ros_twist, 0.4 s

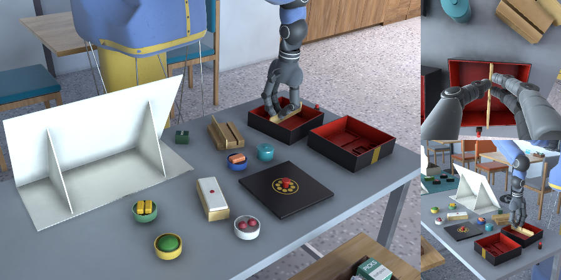R 700 -38 67, -8 1 -100, -100 2 8, 0, tips 0 -10 176, 15 10 178, -15 10 177. Camera 1361 -988 653, -61 60 -52, 70 71 0

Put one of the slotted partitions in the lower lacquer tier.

twist: {linear: {x: 0.000, y: 0.002, z: -0.047}, angular: {x: 0.00, y: 0.00, z: 0.00}}
gripper: {position: 0.000}
thumb: {thumb_x: 0.000, thumb_y: 0.000, thumb_z: 0.000}
index: {index_x: 0.000, index_y: 0.000, index_z: 0.000}
middle: {middle_x: 0.000, middle_y: 0.000, middle_z: 0.000}
